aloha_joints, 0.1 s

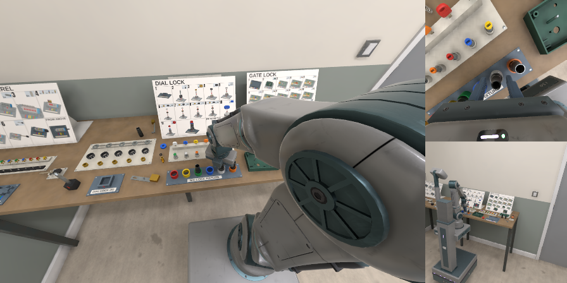R joints 15 -8 30 141 -3 40 47, 344 64 44, 13 -7 -99, -50 -87 0, 44. Torso joints 400. Base. Head -7 46. Camera 3 141 562, 69 -8 -72, -11 -99 0
[0.262, -0.141, 0.526, 2.465, -0.052, 0.697, 0.822, 0.40, 0.400, 0.000, 0.000, 0.000, -0.115, 0.808]

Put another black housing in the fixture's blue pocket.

[0.259, -0.154, 0.521, 2.458, -0.042, 0.715, 0.810, 0.40, 0.400, 0.000, 0.000, 0.000, -0.114, 0.808]
